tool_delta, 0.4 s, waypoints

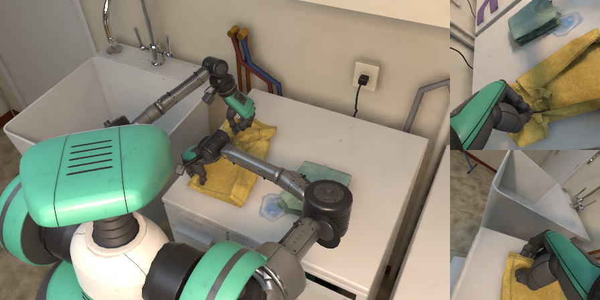R -167 965 839, 2 100 -1, -63 2 77, 25, tips 15 26 124, 21 66 125, 4 66 125, -13 66 122, -28 67 109. L -50 929 989, -25 96 8, -92 -26 29, 0, tips 13 -42 123, 21 -46 124, 2 -49 126, -13 -47 122, -28 -49 110. Base. Camera 1831, -6 71 70, 100 9 0

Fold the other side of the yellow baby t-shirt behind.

R499494501500500500487t500506500i500493500m500492500r500493500l500493500 L500500500t507470484i497517491m503511494r500499500l500500500 B500500500
